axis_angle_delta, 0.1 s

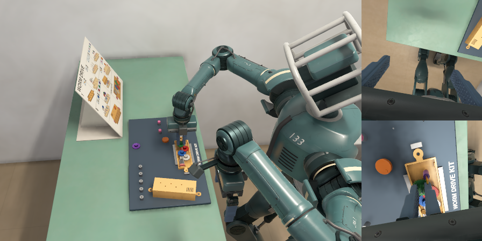R 406 -268 54, 0 -1 -100, -100 0 0, 12. L 359 208 327, 0 0 -100, 0 -100 0, 110. Base. Camera 544 720 1047, -10 -74 -66, -99 11 2

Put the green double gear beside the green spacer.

right position: 0.0 0.0 0.0; rotation: 1.00 0.01 0.00 0.5; gripper: 2.2
base: 0.0 0.0 0.0
